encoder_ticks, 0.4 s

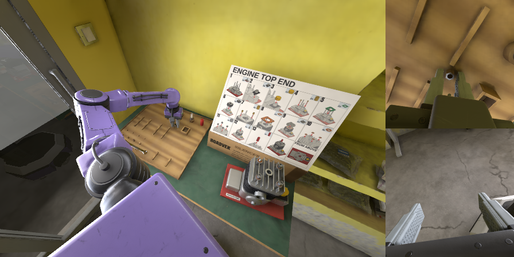R joints 17 26 52 51 -58 -52 36, -101 -287 486, -82 0 -57, 0 100 0, 94. L joints 98 89 59 92 -67 -80 64, 412 549 845, 0 -1 -100, 62 -78 0, 23. Torso joints 777. Base. Head 48 50. Camera 102 57 1489, 43 47 -77, 74 -68 0
2237,2348,2639,2630,1386,1462,2461,94,3165,3061,2723,3092,1281,1138,2773,23,777,0,0,2048,2589,2616

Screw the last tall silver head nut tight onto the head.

2237,2348,2639,2630,1386,1462,2461,94,3164,3061,2723,3093,1280,1140,2773,0,777,0,0,2048,2588,2616
